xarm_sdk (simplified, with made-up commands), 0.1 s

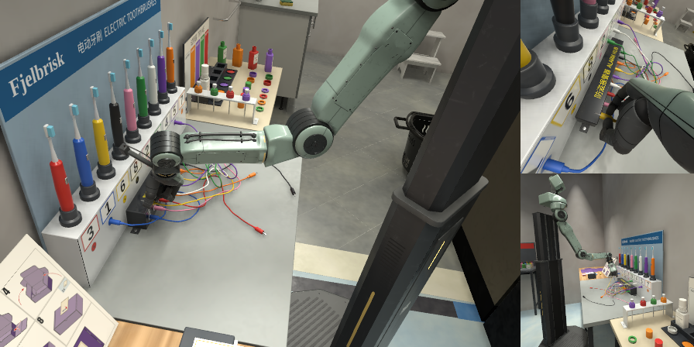R 435 459 95, 5 40 -92, 54 -78 -31, 0, tips 22 46 128, 24 71 130, 8 54 76, -13 52 67. Base. Camera -314 815 844, 55 -58 -60, -66 -75 11
arm.set_servo_cartesian([434.8, 459.5, 94.7, -161.5, -14.8, 29.8])
arm.set_gripper_position(0)
arm.move_thumb(21.8, 45.8, 127.9)
arm.move_index(24.4, 71.0, 130.3)
arm.move_middle(8.4, 53.9, 75.5)
arm.move_ring(-13.4, 51.5, 67.1)
base.move(0.0, 0.0, 0.0)

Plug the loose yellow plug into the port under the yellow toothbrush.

arm.set_servo_cartesian([434.6, 459.2, 94.6, -161.5, -14.8, 29.8])
arm.set_gripper_position(3)
arm.move_thumb(22.8, 49.5, 126.3)
arm.move_index(24.9, 66.8, 128.2)
base.move(0.1, 0.0, 0.0)
